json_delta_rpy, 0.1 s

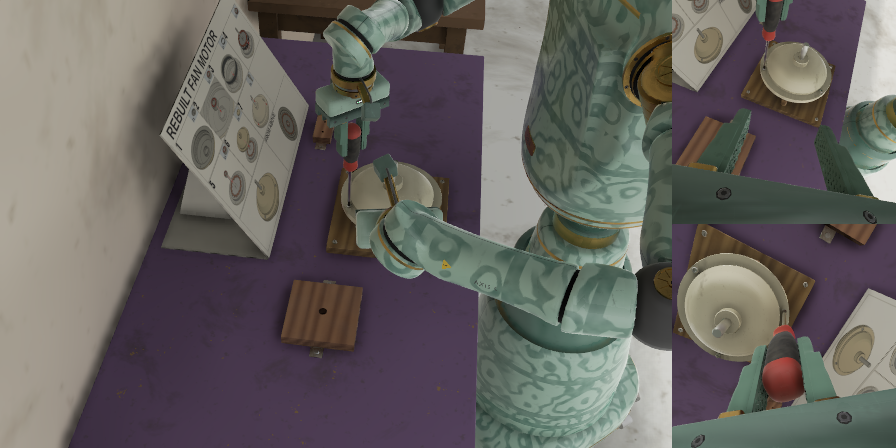R 460 27 212, 0 1 -100, 88 47 1, 26. L 415 242 258, 0 -76 -64, -100 0 1, 60. Base. Camera 529 1022 1090, -3 -68 -73, -100 4 0

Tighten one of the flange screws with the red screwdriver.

{"right": {"position": {"x": 1.1, "y": -0.5, "z": 0.2}, "rotation": {"roll": 0.2, "pitch": 0.1, "yaw": -11.8}, "grip": 0.00}}
